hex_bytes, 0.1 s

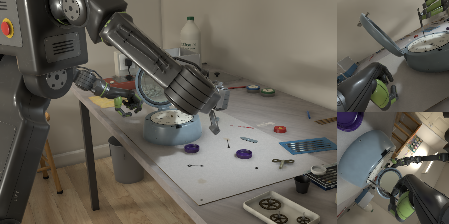R 58 403 1348, 18 9 98, -98 10 17, 0, tips 17 36 106, 19 52 108, 7 45 63, -10 43 56, -22 42 51. L -151 529 1492, 36 93 -8, -88 31 -37, 3, tips 17 -34 107, 18 -60 107, 6 -43 74, -10 -40 66, -21 -39 59. Base. Camera 554, -1 33 94, 100 4 0

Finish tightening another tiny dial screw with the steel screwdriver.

800800800800800800FFF800800800800800800800800800800800800800800800800800800800800800F84800800800800800800800800800800800800800800800800800800
